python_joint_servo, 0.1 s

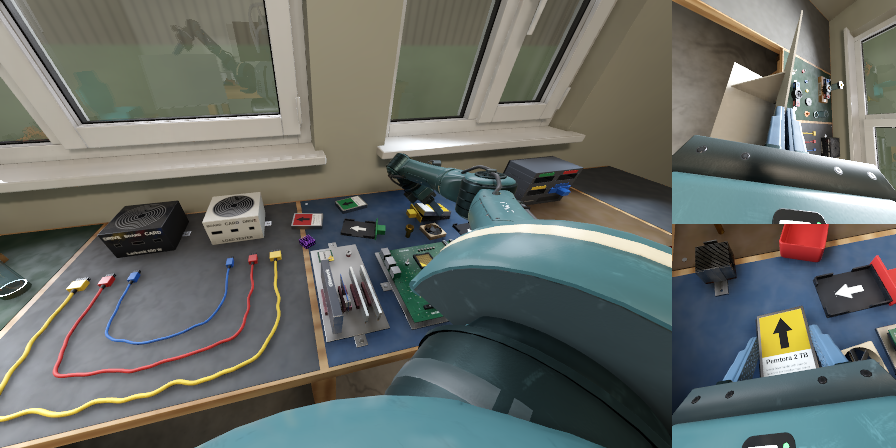R joints 64 67 -73 47 -134 95 101, 353 -740 32, -45 -53 -72, -84 53 13, 69. L joints 71 132 -27 111 -69 80 56, 245 545 437, 71 27 -65, 66 -56 50, 2. Torso joints 323. Base. Head -42 38. Camera 94 -57 463, 59 -52 -62, -67 -75 0
right.servo_j([1.120, 1.166, -1.267, 0.825, -2.339, 1.653, 1.763])
right.gripper.move(0.069)
left.servo_j([1.243, 2.298, -0.470, 1.929, -1.210, 1.400, 0.976])
left.gripper.move(0.002)
torso.move(0.323)
base.move(0.000, 0.000, 0.000)
head.move(-0.729, 0.665)

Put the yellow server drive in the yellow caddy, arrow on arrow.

right.servo_j([1.111, 1.135, -1.299, 0.813, -2.399, 1.664, 1.806])
right.gripper.move(0.060)
left.servo_j([1.247, 2.298, -0.471, 1.928, -1.207, 1.399, 0.977])
left.gripper.move(0.000)
